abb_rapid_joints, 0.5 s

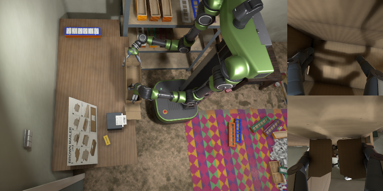R joints 19 -3 90 73 -58 165, 527 -155 841, 14 89 -44, -99 12 -8, 126, tips 0 -72 146, 12 70 148, -12 72 147. L joints -9 2 99 37 -76 87, 565 85 821, 41 1 -91, -3 -100 -3, 111, tips 0 64 145, 12 -62 147, -12 -66 146. Torso joints 628. Base. Camera 731 596 2367, -17 -30 -94, -98 13 13
T_ROB_R: MoveAbsJ [19.0,-3.0,89.8,72.5,-58.2,165.4], vmax, fine, tool0;
T_ROB_R: g_MoveTo 125.8;
T_ROB_R: Set_thumb [0.0,-71.8,146.3];
T_ROB_R: Set_index [11.5,69.9,147.6];
T_ROB_R: Set_middle [-11.5,72.3,146.6];
T_ROB_L: MoveAbsJ [-8.9,2.0,99.4,37.1,-76.0,87.1], vmax, fine, tool0;
T_ROB_L: g_MoveTo 111.1;
T_ROB_L: Set_thumb [0.0,64.5,145.4];
T_ROB_L: Set_index [11.5,-61.8,146.8];
T_ROB_L: Set_middle [-11.5,-65.6,146.0];
Set_torso [628.2];
Set_base [0.0,0.0,0.0];

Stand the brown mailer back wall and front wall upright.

T_ROB_R: MoveAbsJ [19.1,-3.2,90.6,72.4,-58.4,165.5], vmax, fine, tool0;
T_ROB_R: g_MoveTo 111.5;
T_ROB_R: Set_thumb [0.0,-65.4,148.7];
T_ROB_R: Set_index [11.5,71.4,146.4];
T_ROB_R: Set_middle [-11.5,69.6,147.8];
T_ROB_L: MoveAbsJ [-9.0,-0.3,106.4,36.6,-79.3,89.9], vmax, fine, tool0;
T_ROB_L: g_MoveTo 100.5;
T_ROB_L: Set_thumb [0.0,61.4,147.7];
T_ROB_L: Set_index [11.5,-68.9,145.8];
T_ROB_L: Set_middle [-11.5,-43.6,150.0];
Set_base [0.0,-0.1,0.0];
